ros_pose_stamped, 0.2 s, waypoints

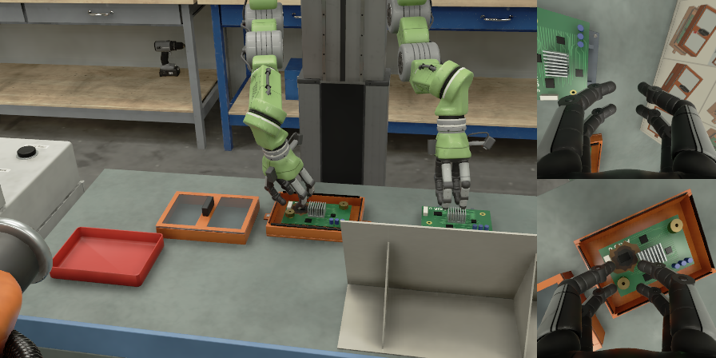R 485 -53 72, -26 18 -95, 39 92 7, 29, tips 18 -22 147, 18 23 147, -18 22 146, -18 -22 147. L 555 308 136, 35 8 -93, 92 16 36, 28, tips 18 22 147, 18 -22 147, -18 -22 147, -18 22 147. Base. Camera 1821 212 917, -84 -20 -50, -21 98 -5
right_pose: {position: {x: 0.4851, y: -0.0534, z: 0.0719}, orientation: {x: -0.190, y: -0.969, z: -0.063, w: 0.146}}
right_gripper: {position: 0.0289}
right_thumb: {thumb_x: 0.0182, thumb_y: -0.0221, thumb_z: 0.1466}
right_index: {index_x: 0.0184, index_y: 0.0228, index_z: 0.1470}
right_middle: {middle_x: -0.0184, middle_y: 0.0220, middle_z: 0.1462}
right_ring: {ring_x: -0.0184, ring_y: -0.0221, ring_z: 0.1469}
left_pose: {position: {x: 0.5555, y: 0.3078, z: 0.1360}, orientation: {x: 0.634, y: 0.752, z: 0.144, w: 0.110}}
left_gripper: {position: 0.0285}
left_thumb: {thumb_x: 0.0184, thumb_y: 0.0223, thumb_z: 0.1469}
left_index: {index_x: 0.0184, index_y: -0.0222, index_z: 0.1467}
left_middle: {middle_x: -0.0184, middle_y: -0.0225, middle_z: 0.1468}
left_ring: {ring_x: -0.0184, ring_y: 0.0224, ring_z: 0.1467}
base: {forward: 0.0000, left: 0.0000, turn_left: 0.000}

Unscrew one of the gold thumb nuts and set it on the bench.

right_pose: {position: {x: 0.4847, y: -0.0547, z: 0.0726}, orientation: {x: -0.411, y: -0.897, z: -0.016, w: 0.159}}
right_thumb: {thumb_x: 0.0182, thumb_y: -0.0222, thumb_z: 0.1466}
right_index: {index_x: 0.0184, index_y: 0.0226, index_z: 0.1470}
right_middle: {middle_x: -0.0184, middle_y: 0.0221, middle_z: 0.1461}
right_ring: {ring_x: -0.0184, ring_y: -0.0224, ring_z: 0.1470}
left_pose: {position: {x: 0.5554, y: 0.3077, z: 0.1360}, orientation: {x: 0.634, y: 0.752, z: 0.143, w: 0.110}}
left_gripper: {position: 0.0282}
left_index: {index_x: 0.0184, index_y: -0.0214, index_z: 0.1466}
left_ring: {ring_x: -0.0184, ring_y: 0.0225, ring_z: 0.1468}
